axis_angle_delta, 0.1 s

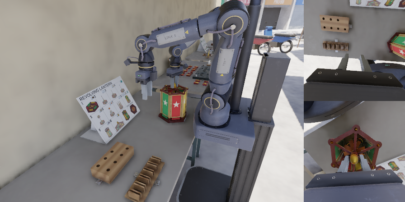R 347 -54 1054, 0 0 -100, 35 94 0, 33. L 342 349 1147, 0 0 -100, -1 -100 0, 35. Base. Camera 8 988 1460, 40 -81 -43, -90 -43 -2

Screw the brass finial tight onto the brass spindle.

right position: 0.0 0.0 0.0; rotation: 0.97 0.21 -0.10 0.2; gripper: 0.0
left position: 0.0 0.0 0.0
base: 0.0 0.0 0.0
